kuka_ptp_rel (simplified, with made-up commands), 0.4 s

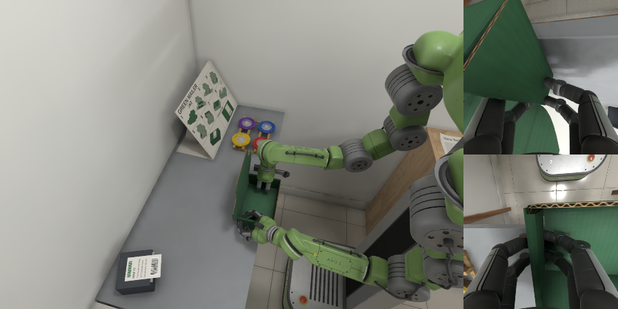R joints -13 -18 47 70 36 -122 -35, 443 -144 16, 3 -11 -99, 1 99 -11, 2, tips 19 -9 145, 18 9 144, -18 10 144, -18 -8 145. L joints -6 -31 22 100 44 -51 -96, 479 67 48, 69 -43 -58, 33 90 -28, 13, tips 19 11 141, 18 -18 145, -18 -9 146, -18 13 142. Torso joints 758. Base. Camera 401 540 1016, 17 -62 -77, -97 -25 -1

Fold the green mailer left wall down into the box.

R: PTP_REL {A1 -0.04, A2 0.05, A3 0.00, A4 -0.06, A5 0.00, A6 -0.02, A7 0.04}
R: GRIP(0.0)
L: PTP_REL {A1 -13.39, A2 -2.60, A3 2.18, A4 0.42, A5 -35.53, A6 7.00, A7 31.06}
L: GRIP(0.0)
L: SET_thumb({thumb_x 0.1, thumb_y 15.9, thumb_z 8.3})
L: SET_index({index_x 0.0, index_y -20.8, index_z 12.9})
L: SET_middle({middle_x 0.0, middle_y -19.2, middle_z 17.6})
L: SET_ring({ring_x 0.0, ring_y 20.3, ring_z 15.4})
